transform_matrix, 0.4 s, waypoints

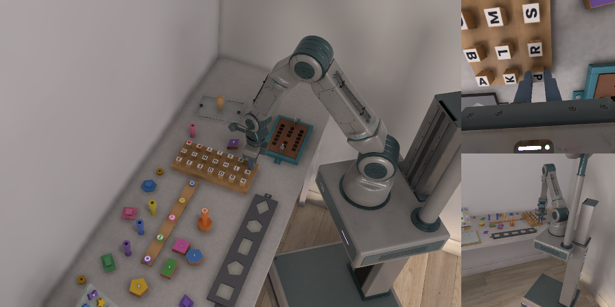R 354 -257 45, 0 0 -100, -58 -81 0, 18. Base. Camera 772 822 1413, -19 -63 -75, -97 24 5
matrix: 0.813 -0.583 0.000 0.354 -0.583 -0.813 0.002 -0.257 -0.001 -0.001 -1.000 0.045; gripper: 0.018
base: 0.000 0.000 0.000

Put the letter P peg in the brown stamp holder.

matrix: 0.887 -0.462 -0.006 0.346 -0.462 -0.887 -0.002 -0.264 -0.005 0.005 -1.000 0.094; gripper: 0.000
